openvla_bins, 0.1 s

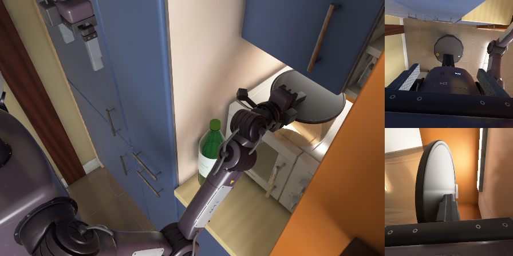R 289 -83 860, 76 -37 53, 13 -71 -69, 0. L -227 -162 660, 0 64 77, 66 58 -48, 110. Camera 1040, 0 -64 -77

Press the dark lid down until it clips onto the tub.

128 130 130 128 128 128 0 128 128 128 128 128 128 255
